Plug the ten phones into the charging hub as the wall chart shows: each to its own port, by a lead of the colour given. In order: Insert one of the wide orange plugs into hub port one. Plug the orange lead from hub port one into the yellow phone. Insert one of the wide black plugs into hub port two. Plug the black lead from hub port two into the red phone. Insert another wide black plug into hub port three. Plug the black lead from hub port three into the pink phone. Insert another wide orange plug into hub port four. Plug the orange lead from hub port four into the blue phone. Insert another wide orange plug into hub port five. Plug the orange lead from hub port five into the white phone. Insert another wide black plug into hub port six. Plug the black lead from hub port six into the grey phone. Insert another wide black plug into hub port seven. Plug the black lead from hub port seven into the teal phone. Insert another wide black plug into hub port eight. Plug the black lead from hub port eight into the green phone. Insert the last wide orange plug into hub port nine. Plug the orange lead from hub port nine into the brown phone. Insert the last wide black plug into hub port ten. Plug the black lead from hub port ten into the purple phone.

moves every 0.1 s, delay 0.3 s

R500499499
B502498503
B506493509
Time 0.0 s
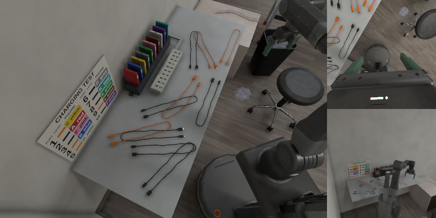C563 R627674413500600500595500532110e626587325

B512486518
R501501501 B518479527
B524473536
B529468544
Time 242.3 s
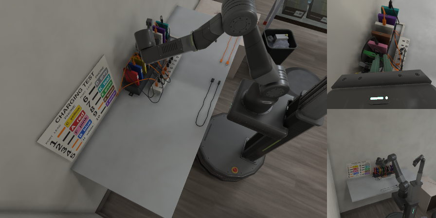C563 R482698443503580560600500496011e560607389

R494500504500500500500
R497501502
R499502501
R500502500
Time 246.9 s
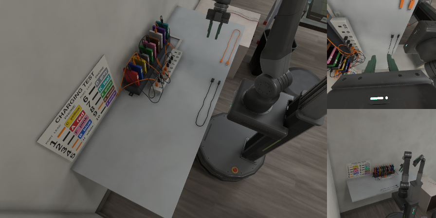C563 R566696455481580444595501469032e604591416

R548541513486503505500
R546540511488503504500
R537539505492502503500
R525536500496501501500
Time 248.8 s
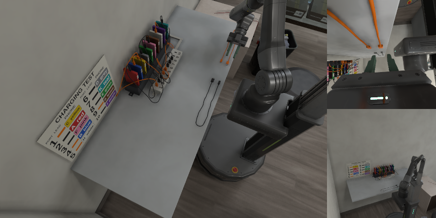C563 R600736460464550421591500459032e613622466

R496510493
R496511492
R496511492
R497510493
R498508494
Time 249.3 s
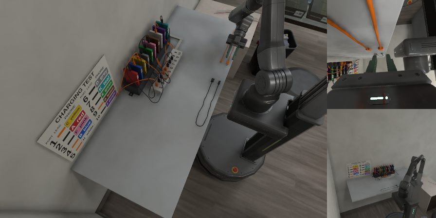C563 R599739458464550421591500459025e612624467

R499505496
hold
R500500499
R500499499501500500475
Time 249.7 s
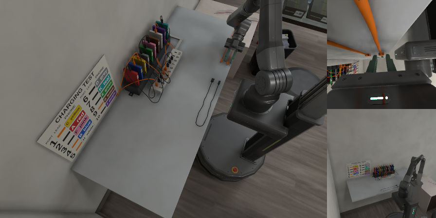C563 R598743456464550421591500459025e611627469

hold
hold
hold
hold
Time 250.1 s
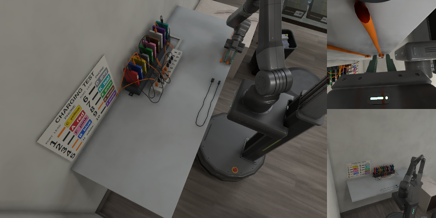C563 R598744455464550421591500459025e610627469

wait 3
R501493500
R501485501501499499500
R499475502504492498500
R495467503508482498500
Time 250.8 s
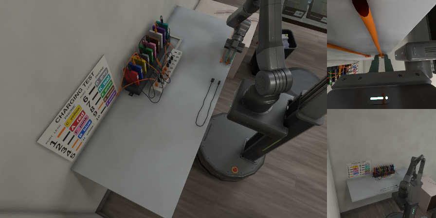C563 R598744455464550421591501459015e610627469

R485469502513473497500
R475475499516468498500
R471481497517465500500
R472484497518465502500
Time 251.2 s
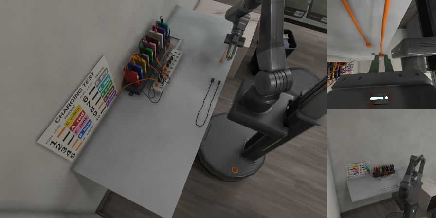C563 R597734457476556421596501471015e607617460

R474485497517465505500
R475486497516465507500
R475488497515465509500
R475490497514465511500
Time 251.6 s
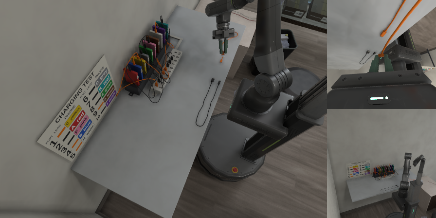C563 R585725457515576436597500523014e592606440

R475492497513465513500
R475494497511465515500
R475496498508466516500
R475498498506466517500
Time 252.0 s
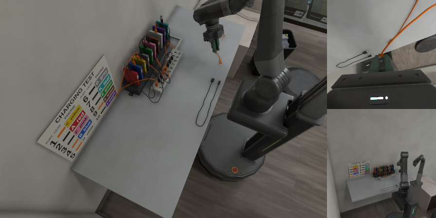C563 R574720456530590469571500570014e588598421

R475500498504465518500
R475501497502465518500
R475503498499467517500
R476504498497468516500
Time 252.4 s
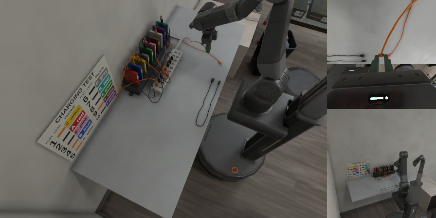C563 R562718455517598495525500597014e592593409

R476504499495470515500
R477504498494471514500
R477506499492470513500
R477507500491469513500
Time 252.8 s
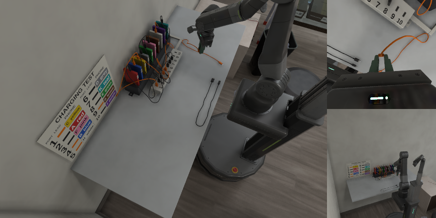C563 R551719455492600498473500596014e595592408

R478511502489468512500
R480515504487468511500
R479518507489474508500
R478517509492482505500
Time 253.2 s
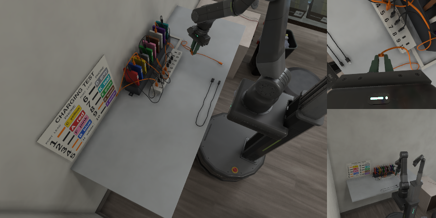C563 R541722455477595479434500575014e589596417

R479512508496491503500
R482506507
R487502504
R492501503
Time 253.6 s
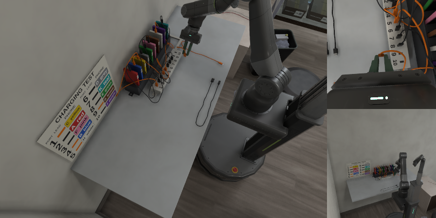C563 R531729458479587455410500543014e577608432

hold
hold
R500499499
hold
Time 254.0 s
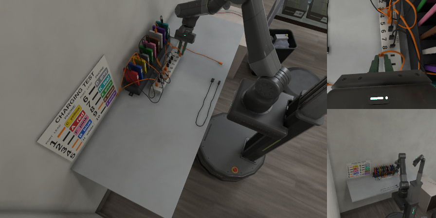C563 R525732461479586454409500542014e573612435

hold
hold
hold
hold
hold
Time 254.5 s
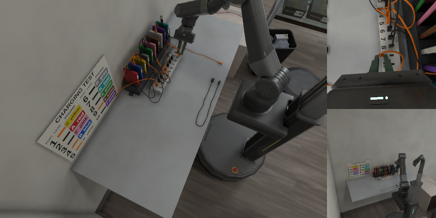C563 R524732461479586454409500542014e573612435

R495501502500499501500
R489502504
R486502505500499502500
R488501505500499502500
R491500504
R493500502
R496501501
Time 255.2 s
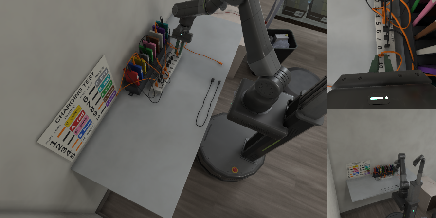C563 R520732463478586454409498540014e571615436

R498502500
R500503500
R500504499
R501506499
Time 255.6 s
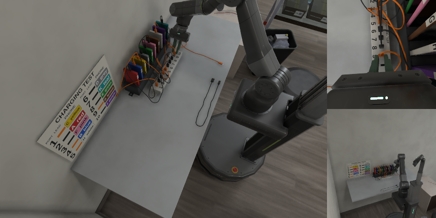C563 R517733464478586454408498540014e569617437

R501508499
R501509499
R501510499
R501509499
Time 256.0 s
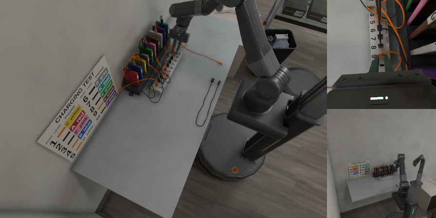C563 R516735465477586454408497540014e568618438

hold
R501502499
R501499499
R501498499
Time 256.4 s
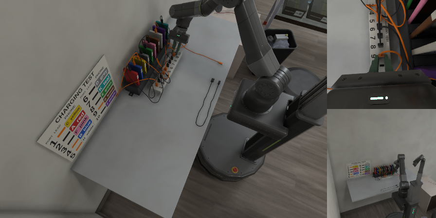C563 R516736465477585453408497540014e568619439

hold
hold
R501498499500500500510
R501498499500500500509
